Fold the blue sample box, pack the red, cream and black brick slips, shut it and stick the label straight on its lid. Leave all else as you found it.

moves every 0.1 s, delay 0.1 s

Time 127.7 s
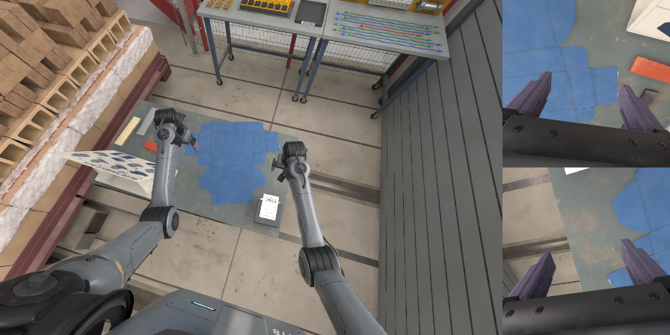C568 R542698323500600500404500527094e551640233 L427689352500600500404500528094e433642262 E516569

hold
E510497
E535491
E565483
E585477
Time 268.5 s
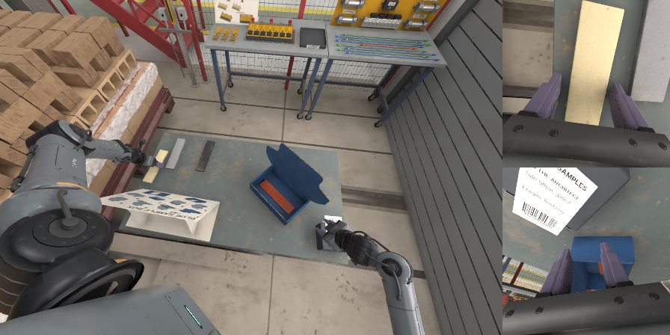C562 R577691285486587547427522436040e587630178 L368721373506597525597500477068e386591316 E541562

L500500500500500500460
hold
L500500500500500500460
L500500500500500500460
L500495500500500500490
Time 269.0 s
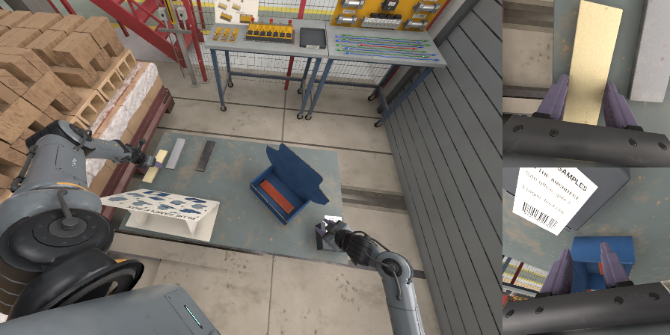C562 R577691285486587547427522436040e587630178 L369721373506597525597500477049e386591317 E541562

L499472501500500500490
L501447501500499500490
L510440497500498500500
L526447491499496500500
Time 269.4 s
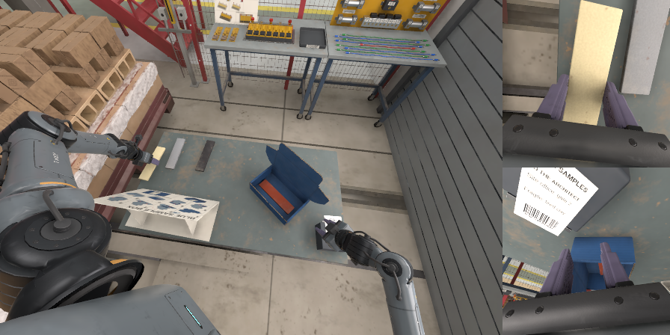C562 R577691285486587547427522436040e587630178 L369706373505596526598501478049e375573311 E541562

L544466485499493499500
L556483483500491499500
L562493481500490500500
L562497481500490500500
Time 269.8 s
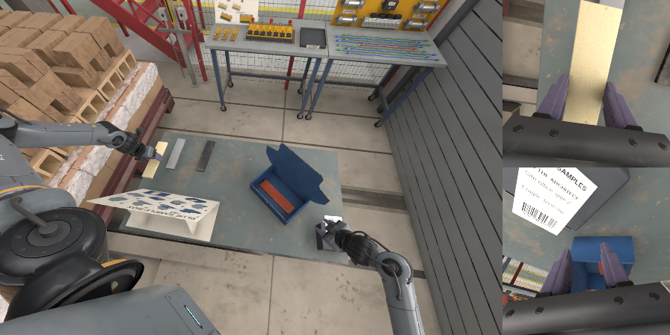C562 R577691285486587546427522436040e587630178 L389693366502597526599500490049e370566305 E541562

L561498481500490499500
L561498480500490499500
L561499480500490500500
L561499480500489500500
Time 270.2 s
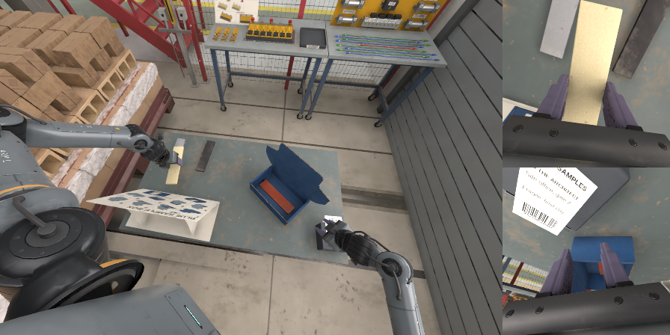C562 R577691285486587546427522436040e587630178 L416692357499596526600500506049e376571311 E541562

L561498480500489500500
L561498480499490500500e536520528
L561499480499490500500e543519530
L561498481500490500500
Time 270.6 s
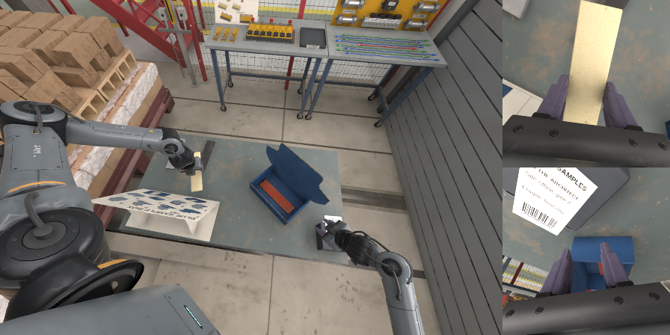C562 R577691285486587546427522436040e587630178 L443692348494597525598500522049e391579323 E541562

L560499479500489500500
L561498480500489500500
L562498480500489500500
L562498479500489500500e569513514
